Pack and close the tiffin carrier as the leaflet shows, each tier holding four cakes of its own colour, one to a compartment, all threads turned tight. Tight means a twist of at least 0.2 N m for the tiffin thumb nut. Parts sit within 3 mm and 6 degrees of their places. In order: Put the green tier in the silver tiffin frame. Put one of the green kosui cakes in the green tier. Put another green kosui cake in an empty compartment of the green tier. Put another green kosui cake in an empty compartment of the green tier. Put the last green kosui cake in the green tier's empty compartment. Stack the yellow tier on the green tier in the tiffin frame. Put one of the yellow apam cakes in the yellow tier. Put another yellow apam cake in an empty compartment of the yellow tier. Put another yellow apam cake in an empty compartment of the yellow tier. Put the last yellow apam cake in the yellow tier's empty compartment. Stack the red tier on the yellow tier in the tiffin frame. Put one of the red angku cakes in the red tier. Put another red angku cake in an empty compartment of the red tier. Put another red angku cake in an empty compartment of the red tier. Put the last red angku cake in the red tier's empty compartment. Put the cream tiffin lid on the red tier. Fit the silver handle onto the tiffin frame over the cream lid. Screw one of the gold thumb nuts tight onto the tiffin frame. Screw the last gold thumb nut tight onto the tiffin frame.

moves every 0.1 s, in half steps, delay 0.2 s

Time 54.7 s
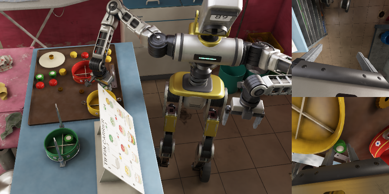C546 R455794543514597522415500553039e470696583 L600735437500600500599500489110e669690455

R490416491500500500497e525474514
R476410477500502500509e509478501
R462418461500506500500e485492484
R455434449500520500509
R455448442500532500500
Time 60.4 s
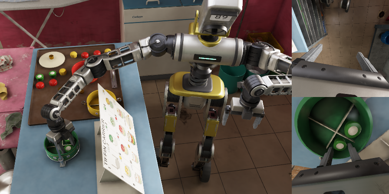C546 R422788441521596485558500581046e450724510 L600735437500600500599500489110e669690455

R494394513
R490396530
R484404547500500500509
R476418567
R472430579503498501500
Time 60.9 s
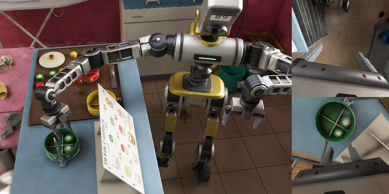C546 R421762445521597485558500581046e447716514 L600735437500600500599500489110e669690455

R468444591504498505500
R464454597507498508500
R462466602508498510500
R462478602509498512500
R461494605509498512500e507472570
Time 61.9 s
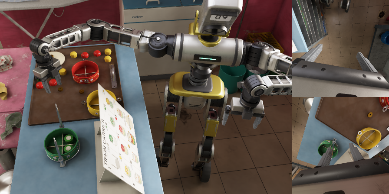C546 R403743494507600495556500583055e448700548 L600735437500600500599500489110e669690455

R464550597509498512500e518490542
R464548597508498510500e516500537
R464548595506498511500
R462548596507500512500
R464548595509500512500
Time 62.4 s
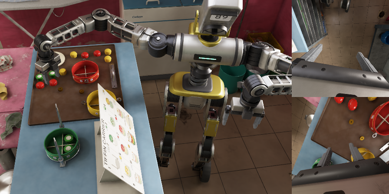C546 R393756520498600502555500584055e453696561 L600735437500600500599500489110e669690455

R464548597509498512500
R464548597506498511500e506518517
R464548597506498511500e502524512
R464548595507498512500e498526507
R465548593507498512500e500528504
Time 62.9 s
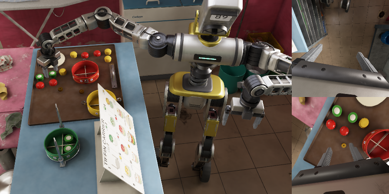C546 R384769546488599508554500584055e456698566 L600735437500600500599500489110e669690455

R467554583506500511500e493536494
R474560566505500509500e491546488 Le500500500
R483554539
R491542516
R498522505503500501500
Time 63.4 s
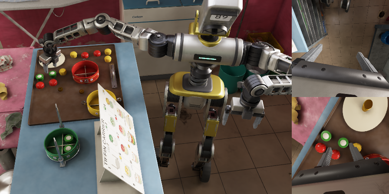C546 R375783569479597513553500585055e455707566 L600735437500600500599500489110e669690455

hold
hold
R500500500
R499502498
R501510497
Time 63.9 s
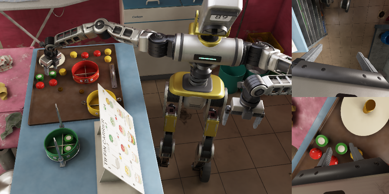C546 R374789571478597514553500585055e454711564 L600735437500600500599500489110e669690455

R502520499500500500497
R502524499
R500522500500500500497
hold
R500504500500500500497
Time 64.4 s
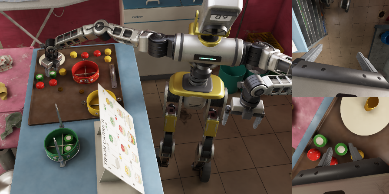C546 R374792571478597514553500585052e454713563 L600735437500600500599500489110e669690455

hold
R500500500500500500497
hold
R501500502500500500497
hold
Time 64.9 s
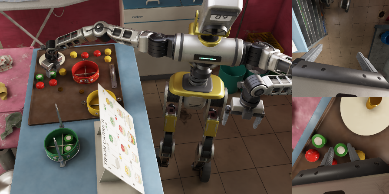C546 R374794571478597514553500585043e454715563 L600735437500600500599500489110e669690455

hold
R500500500500500500497
hold
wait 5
R500484500500500500497
R499466498500500500496
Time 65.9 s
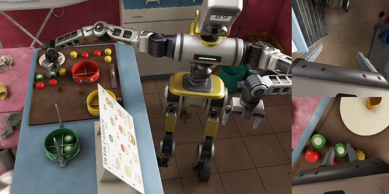C546 R375794571478597514553500585039e454714563 L600735437500600500599500489110e669690455

R500440496500500500509
R501422487500500500497
R503420463500500500496
R502432433498500501509e503458501
R503448411500500500497e496472489
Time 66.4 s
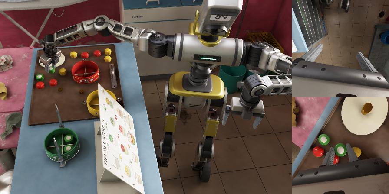C546 R374782570478596514553500585037e455706566 L600735437500600500599500489110e669690455

R503462400500502500509
R503468396
R505468395499502498500
R506468397
R507468399
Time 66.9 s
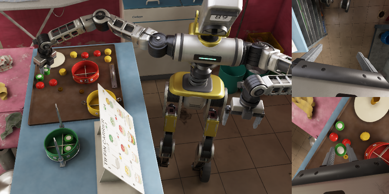C546 R375768547477596514553500585036e454698562 L600735437500600500599500489110e669690455

R508468398500502500500e482512460
R513468399
R517468397
R520470400500502500500
R527470402
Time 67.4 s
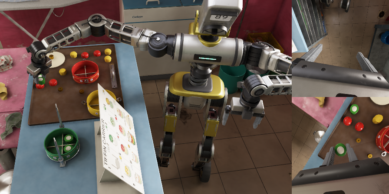C546 R377760520478597515555500584036e449699551 L600735437500600500599500489110e669690455

R532470404
R536470405500502500500
R539470406
R543470405
R544472406
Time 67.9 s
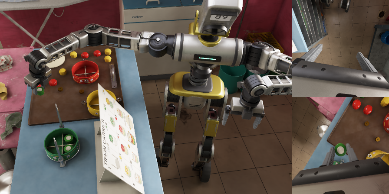C546 R385751494479597515556500583036e446704538 L600735437500600500599500489110e669690455

R544472406498502501500
R544472408
R544472413500502500500
R538474421e515498426
R528480440e513490444
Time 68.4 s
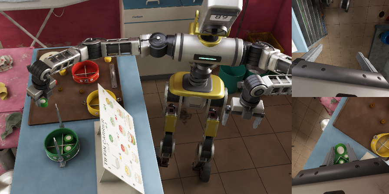C546 R396744469479597514557500582036e446711519 L600735437500600500599500489110e669690455

R519486461
R510494481
hold
R499502498
hold
